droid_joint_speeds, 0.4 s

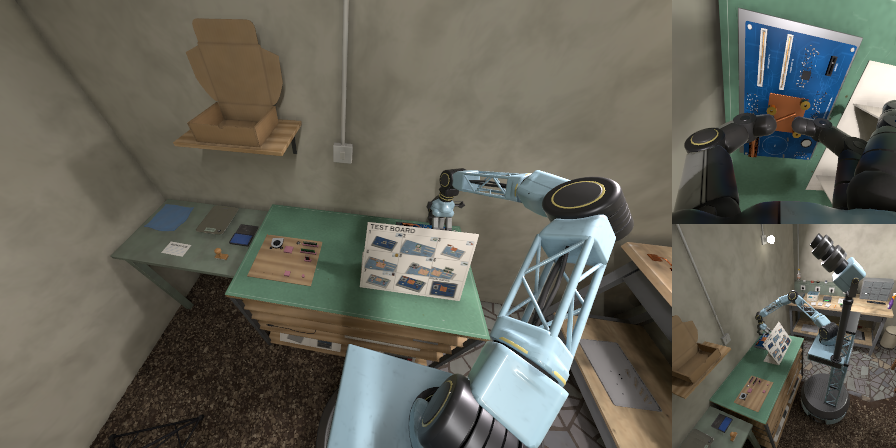R joints 30 67 48 77 -51 62 -167, 849 -49 910, -5 0 -100, -97 -23 5, 18, tips 0 -22 158, 30 125 157, 0 20 161, -30 125 157. Torso joints 591. Base. Head 15 48. Camera 16 223 1741, 65 17 -74, 26 -97 0

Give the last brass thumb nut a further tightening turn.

[-0.06, 0.09, -0.02, -0.11, -0.02, 0.00, -0.09, 0.88, 0.000, 0.000, 0.000, 0.000, 0.000, 0.000, 0.000, 0.000, 0.000, 0.000, 0.000, 0.000, 0.000, 0.000, 0.000, 0.000, 0.00, 0.00]
